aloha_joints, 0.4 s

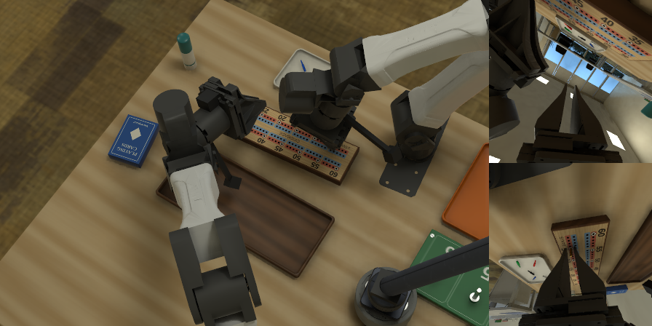R joints 30 -31 147 51 99 30, 193 -229 811, 28 -3 -96, 1 100 -2, 13. L joints 47 37 90 -18 34 3, 330 -205 894, -25 -95 -19, 93 -18 -32, 13. Camera -51 372 2055, 27 -36 -89, -89 -45 -9
[0.828, 0.653, 1.579, -0.323, 0.598, 0.051, 0.18, 0.530, -0.539, 2.559, 0.888, 1.735, 0.518, 0.17]

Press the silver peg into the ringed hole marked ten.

[0.821, 0.636, 1.645, -0.433, 0.591, -0.115, 0.18, 0.495, -0.534, 2.478, 0.951, 1.720, 0.464, 0.17]
